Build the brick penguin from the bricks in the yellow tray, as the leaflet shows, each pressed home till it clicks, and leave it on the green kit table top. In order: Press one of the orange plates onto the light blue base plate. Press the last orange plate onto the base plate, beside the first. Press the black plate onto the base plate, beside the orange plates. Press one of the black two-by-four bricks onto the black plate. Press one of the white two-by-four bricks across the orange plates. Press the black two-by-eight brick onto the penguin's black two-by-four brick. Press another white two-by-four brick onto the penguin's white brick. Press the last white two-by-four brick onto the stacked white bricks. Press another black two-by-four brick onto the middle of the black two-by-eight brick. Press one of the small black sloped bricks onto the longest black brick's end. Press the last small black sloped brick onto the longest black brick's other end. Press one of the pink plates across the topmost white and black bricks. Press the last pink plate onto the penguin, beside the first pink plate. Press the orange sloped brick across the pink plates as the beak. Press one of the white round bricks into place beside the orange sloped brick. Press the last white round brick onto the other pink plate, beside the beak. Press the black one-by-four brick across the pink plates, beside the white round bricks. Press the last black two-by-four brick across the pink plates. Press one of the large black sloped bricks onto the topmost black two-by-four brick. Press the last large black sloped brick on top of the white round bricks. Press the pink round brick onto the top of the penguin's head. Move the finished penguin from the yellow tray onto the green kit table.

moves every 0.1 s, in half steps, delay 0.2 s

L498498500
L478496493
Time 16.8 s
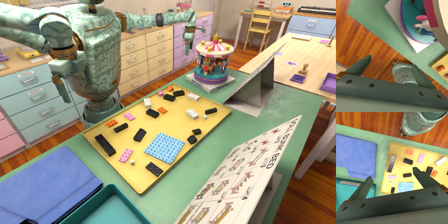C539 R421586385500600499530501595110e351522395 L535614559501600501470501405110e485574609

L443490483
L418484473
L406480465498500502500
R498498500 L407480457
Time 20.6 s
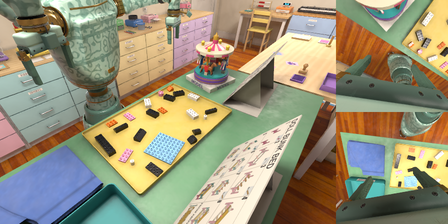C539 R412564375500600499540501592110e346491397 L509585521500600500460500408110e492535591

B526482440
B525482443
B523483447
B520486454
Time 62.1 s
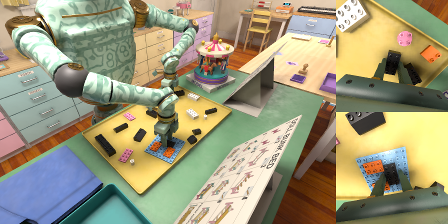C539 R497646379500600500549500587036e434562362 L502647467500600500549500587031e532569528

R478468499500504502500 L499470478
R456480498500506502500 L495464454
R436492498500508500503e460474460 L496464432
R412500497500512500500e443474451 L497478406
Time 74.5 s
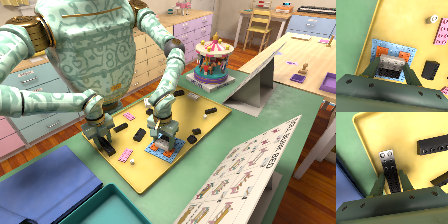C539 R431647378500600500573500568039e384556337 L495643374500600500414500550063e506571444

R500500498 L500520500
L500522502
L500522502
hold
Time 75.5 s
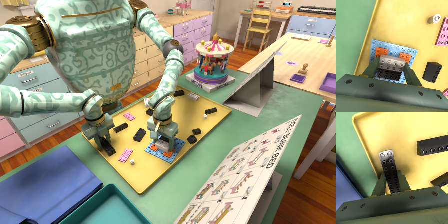C539 R431647378500600500573500568030e384556337 L495644374500600499414501551063e505572443

hold
hold
L500508502
L500500502502500500511
L500498502
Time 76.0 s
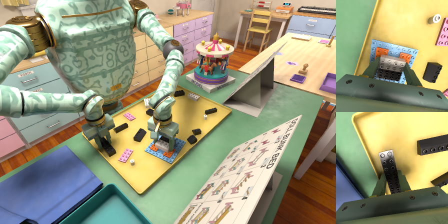C539 R431647378500600500573500568030e384556337 L495644374500600499414501551063e505572443

hold
hold
L500496500e502490498
L500484500
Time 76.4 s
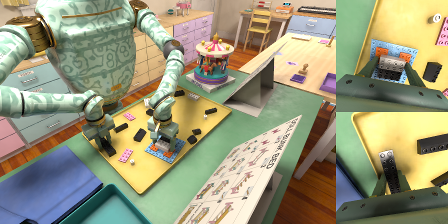C539 R432647377500600500573500568030e384556337 L495644374500600500414500551074e506572443

L500470502
L505464510
R500498500 L509468522
R508486502 L518480541500502500500
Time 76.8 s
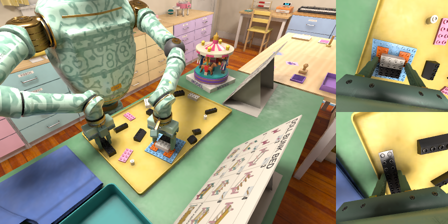C539 R432647377500600500573500568030e384556337 L495641374500600500414500550074e507569443

R522468501500498500500 L526492563500504500500
R542448502500494502500 L537500588500506500500
R564438502500492502500 L546502606500506502505
R588454503500488500500 L555500621502506502500
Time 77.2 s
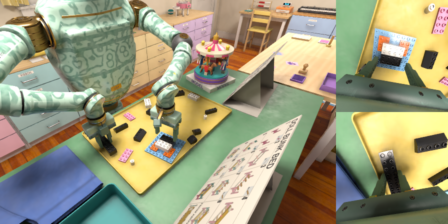C539 R434644377501600500573500568030e385554337 L498636382501600500414501552074e517567451

R606478504500486500500 L557500631502506500500
R620492501500484500500 L558502635502508500500
R624498503500484498500 L558502637502508502500
R626500503500484498500 L558500635502508500500
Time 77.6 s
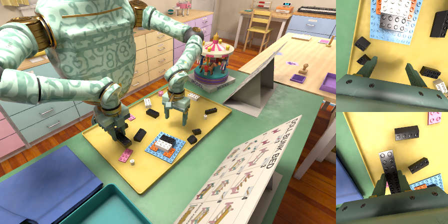C539 R452635377499600500567500574030e400548339 L509636407501600499417501556079e532566474

R622500503500484498500 L558500635502508500500
R610500502500484498500 L558502633502508500500
R596500501500486496500 L555502629502506500500
R572502500498490496500 L549502615502506500500
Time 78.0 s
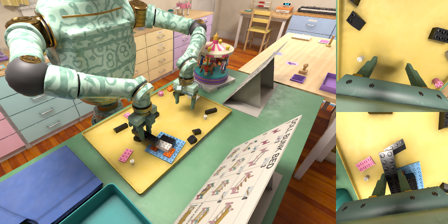C539 R479635378499600500558500582030e420551349 L522636436501600499420501560079e538563504

R552502499498494498500 L542502598502506500500
R530508498 L532512572
R512512497500498498500 L523522551500502500500
L512524529
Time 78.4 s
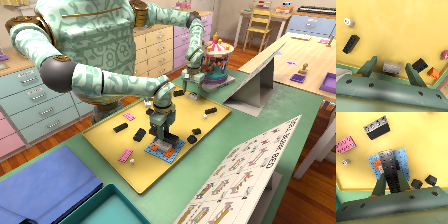C539 R495635378500600500551500586030e431555358 L532637460500600500423500564079e534559529

L505518514
R498500500 L500510506
hold
L500500500
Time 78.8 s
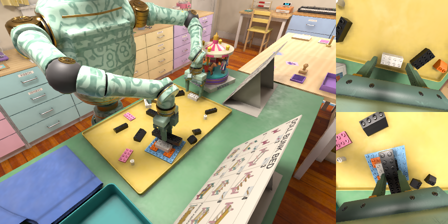C539 R497636378500600500550500587030e432556359 L535641468500600500424500565079e532559535

hold
R500500500
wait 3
R498498502
R496498502 L498498498
hold
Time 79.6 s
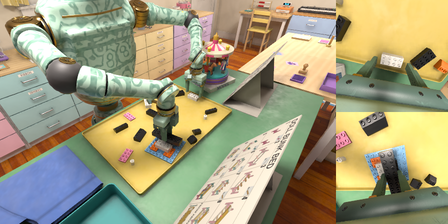C539 R497636378500600500550500587030e432556359 L535642468500600500424500565079e532559535

hold
hold
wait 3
R502502504 L500510502
R504504508500502502500 L500520502500502500500
